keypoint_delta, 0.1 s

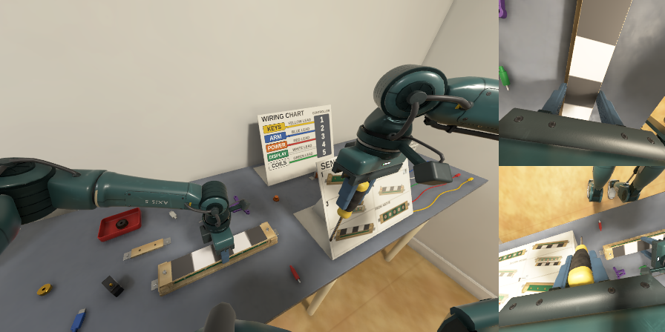R 208 252 244, -1 100 1, -93 -1 -36, 29. L -81 478 267, -1 100 0, 42 0 -91, 55. Base. Head -8 34. Camera 518, 0 56 83, 100 0 0

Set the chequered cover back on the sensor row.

R500500500473499490527500510 L499502500510500482494500518 B500500500 E500500
